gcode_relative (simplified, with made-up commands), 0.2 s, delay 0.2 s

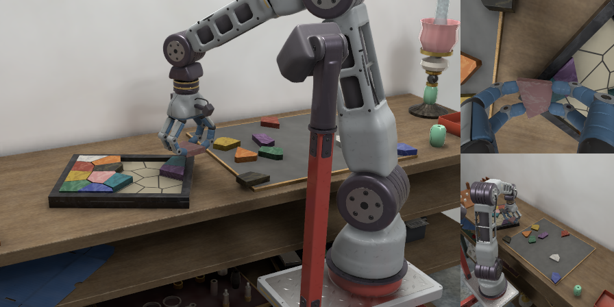R 695 260 59, -1 -1 -100, -29 96 -1, 44, tips 19 -32 133, 18 28 130, -18 24 130, -18 -25 130. Camera -587 785 620, 83 -41 -38, -44 -90 1

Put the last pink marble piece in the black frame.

G91 G1 X6.0 Y24.8 Z-1.7 A-0.1 B0.0 C8.3 S29.6
